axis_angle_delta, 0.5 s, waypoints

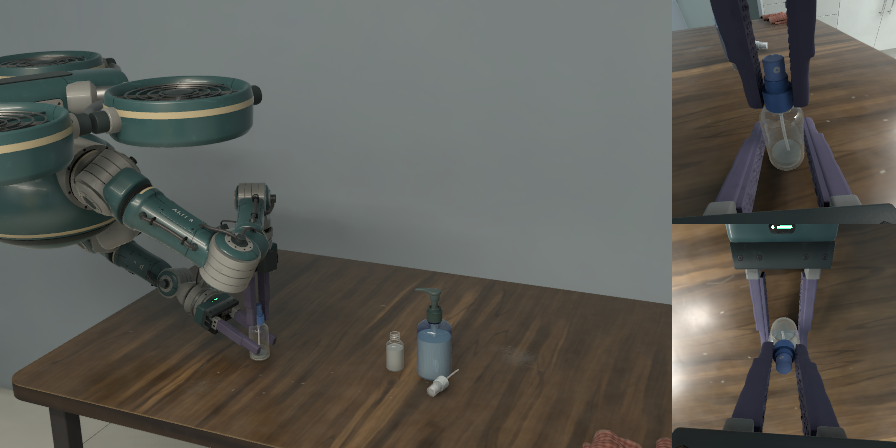R 273 -238 835, -1 0 -100, 99 15 -1, 22. L 274 -245 781, 23 -91 -34, -97 -24 0, 36. Camera -661 -1535 1539, 62 72 -31, 75 -66 -2

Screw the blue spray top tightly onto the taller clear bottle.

right position: 0.1 0.0 0.0; rotation: -0.10 -0.15 -0.98 0.7; gripper: 0.0
left position: 0.1 0.0 -0.1; rotation: -0.13 -0.18 0.98 0.8; gripper: 2.4
